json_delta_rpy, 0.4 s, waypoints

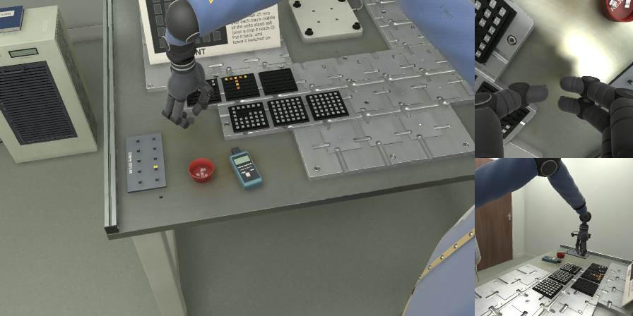R 875 -46 61, -1 0 -100, 14 99 0, 13, tips 0 -18 159, 15 17 161, -15 17 160. Base. Camera 195 644 1046, 39 -50 -77, -82 -58 -3

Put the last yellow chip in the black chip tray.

{"arm": {"position": {"x": 0.3, "y": 101.5, "z": -0.3}, "rotation": {"roll": 0.3, "pitch": -0.1, "yaw": 26.8}, "thumb": {"thumb_x": 0.0, "thumb_y": -0.2, "thumb_z": 0.1}, "index": {"index_x": 0.0, "index_y": 0.1, "index_z": -0.1}, "middle": {"middle_x": 0.0, "middle_y": 0.1, "middle_z": -0.1}}}
